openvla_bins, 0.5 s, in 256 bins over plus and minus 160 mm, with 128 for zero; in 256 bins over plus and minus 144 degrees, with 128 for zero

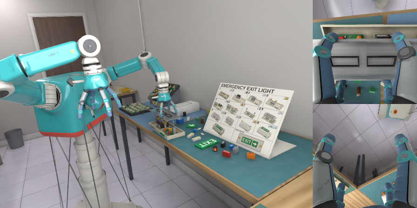R -194 21 721, 12 96 25, 79 -24 56, 126, tips 0 -73 123, 72 0 123, 0 72 123, -72 0 123. L 55 52 1256, 10 96 25, -92 0 39, 123, tips 0 68 124, 67 0 123, 0 -68 124, -67 0 124. Base. Camera 486, -11 -96 -25

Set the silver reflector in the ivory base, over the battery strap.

128 128 128 128 128 128 255 128 128 128 128 128 128 128 128 128 128 128 128 129 132 126 128 128 128 219 128 128 128 128 128 128 129 128 128 128 128 128 128 128 128
